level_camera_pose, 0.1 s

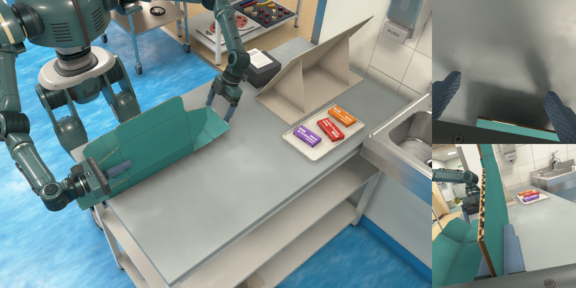R -260 881 744, 83 -1 55, 55 3 -83, 3. L -1 1008 1095, -36 90 -23, 56 1 -83, 102. Base. Camera 1888, 0 73 68, 100 1 0
R435720436583499555555503417003 L500752524464590477556501417102 B500500500

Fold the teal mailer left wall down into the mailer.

R435722436583498555556504417000 L497752522464591477556501417102
